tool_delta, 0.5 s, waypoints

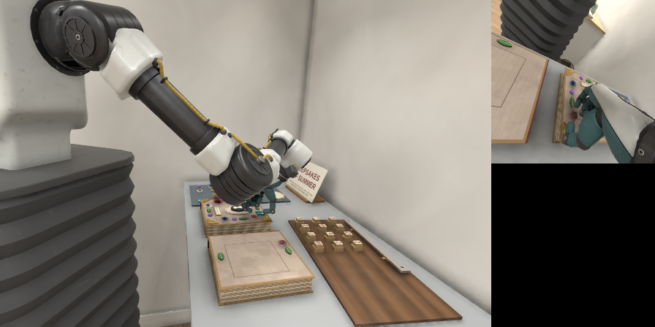R 56 337 753, 0 100 0, -99 0 12, 19, tips 17 23 106, 17 70 107, 6 44 74, -10 41 64, -22 39 59. Base. Camera 398, 1 23 97, 100 -5 0

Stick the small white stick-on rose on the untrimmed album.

R380583501500500533501t500500500i499499500m500500500r500499502l501500500 B500500500
